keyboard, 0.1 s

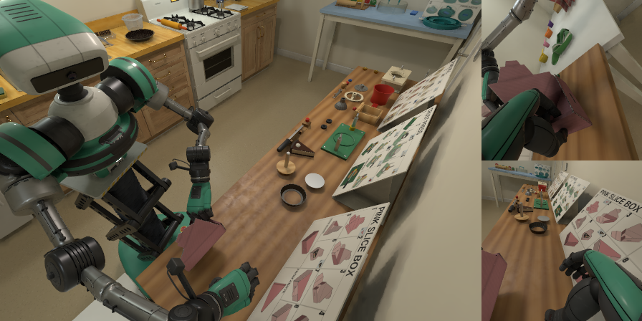R -40 645 204, -10 89 44, 91 -9 40, 68, tips 15 5 124, 21 88 125, 4 88 125, -13 88 121, -28 90 109. L -133 698 393, 26 95 -16, 26 10 96, 0, tips 12 -40 121, 17 -55 122, 6 -45 63, -10 -43 56, -22 -42 51. Base. Camera 1658, -2 72 69, 100 2 0

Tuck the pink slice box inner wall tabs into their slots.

R> x1 L> f1 s1 q4 j1 thumb 1 0 1
